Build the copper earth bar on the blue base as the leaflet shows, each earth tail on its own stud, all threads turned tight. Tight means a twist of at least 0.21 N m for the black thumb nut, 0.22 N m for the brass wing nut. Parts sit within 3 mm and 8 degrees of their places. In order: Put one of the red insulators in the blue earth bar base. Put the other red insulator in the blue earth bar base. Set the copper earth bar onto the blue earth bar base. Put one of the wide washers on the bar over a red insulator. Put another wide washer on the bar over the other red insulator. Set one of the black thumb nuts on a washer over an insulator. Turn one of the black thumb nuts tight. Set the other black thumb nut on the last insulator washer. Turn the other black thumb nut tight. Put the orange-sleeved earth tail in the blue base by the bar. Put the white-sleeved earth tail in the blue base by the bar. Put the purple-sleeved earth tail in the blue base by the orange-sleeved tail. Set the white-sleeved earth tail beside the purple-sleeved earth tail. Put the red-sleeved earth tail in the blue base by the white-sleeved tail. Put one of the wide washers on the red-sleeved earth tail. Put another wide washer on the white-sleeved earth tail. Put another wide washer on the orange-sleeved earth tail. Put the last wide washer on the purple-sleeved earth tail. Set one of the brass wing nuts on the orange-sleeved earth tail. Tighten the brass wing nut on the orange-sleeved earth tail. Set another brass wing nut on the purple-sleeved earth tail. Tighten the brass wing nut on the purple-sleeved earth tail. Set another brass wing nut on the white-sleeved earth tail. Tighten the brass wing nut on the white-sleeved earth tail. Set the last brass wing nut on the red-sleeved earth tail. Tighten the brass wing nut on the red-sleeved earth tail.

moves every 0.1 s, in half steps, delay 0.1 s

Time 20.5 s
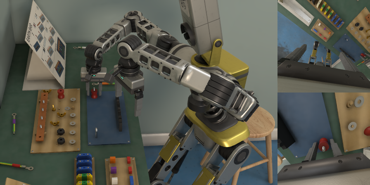C535 R460779640500600499400500496042e503715698 L498708528500600500447500585110e559664492

R487432500
R467434497
R429448495
R393466491502500499500
R374494490
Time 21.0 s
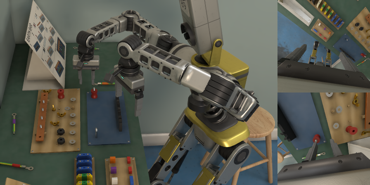C535 R449763639500600499400500496042e498713695 L498708528500600500447500585110e559664492

R375518492
R400534495
R430540497e461488457
R463534499e479494477
R487524500
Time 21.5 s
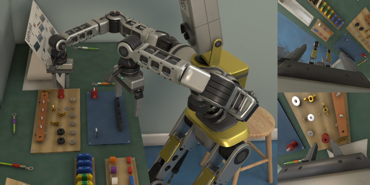C535 R423770638501600500400501496042e480708680 L498708528500600500447500585110e559664492

hold
hold
R500502500
hold
R500506500
R500526500
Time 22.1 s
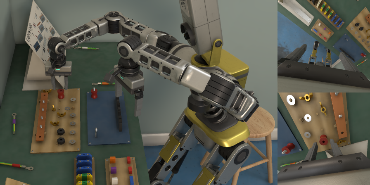C535 R422772638500600500400500496042e480709680 L498708528500600500447500585110e559664492

R502546499
R502538499501500502500
R500520500
hold
hold
